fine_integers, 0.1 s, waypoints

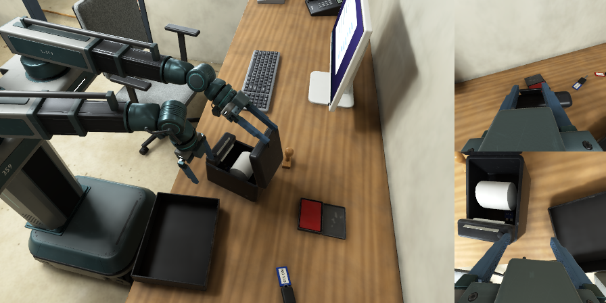R 646 -33 134, 20 14 -97, -27 -95 -19, 80. L 824 37 258, 86 -25 -45, -29 -96 0, 44. Camera 842 -530 864, -15 61 -78, 97 23 -1
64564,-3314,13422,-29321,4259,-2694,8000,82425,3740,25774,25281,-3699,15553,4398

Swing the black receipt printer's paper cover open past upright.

64553,-3273,13276,-29428,4174,-2747,8000,86324,2686,25363,25338,-3700,15465,3000
